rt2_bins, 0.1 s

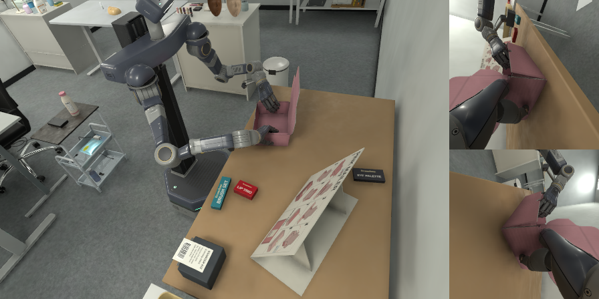R 582 -53 809, 55 31 -78, -38 92 10, 8, tips 16 49 122, 21 72 125, 4 72 125, -13 72 122, -27 89 109. L 497 194 808, 62 8 -78, -27 96 -11, 10, tips 16 -49 121, 21 -74 125, 4 -74 125, -13 -74 121, -28 -74 109. Base. Camera 906 -851 1694, -41 55 -72, 87 48 -13

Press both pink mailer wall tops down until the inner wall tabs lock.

0 128 128 126 128 128 128 255 128 128 128 128 128 128 128 128 128 128 128 128 128 128 128 128 127 127 128 128 128 237 128 128 128 128 128 128 128 128 128 128 128 128 128 128 128 128 128 128
